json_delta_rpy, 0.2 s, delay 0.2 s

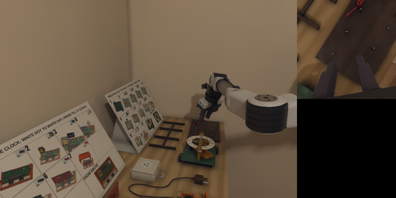R 779 -186 913, 28 -30 -91, -58 -81 9, 32. Base. Camera 570 791 1305, 45 -84 -29, -88 -47 -2

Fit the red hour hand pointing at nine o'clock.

{"arm": {"position": {"x": 4.6, "y": -32.3, "z": 1.0}, "rotation": {"roll": -4.1, "pitch": -5.7, "yaw": -4.8}}}
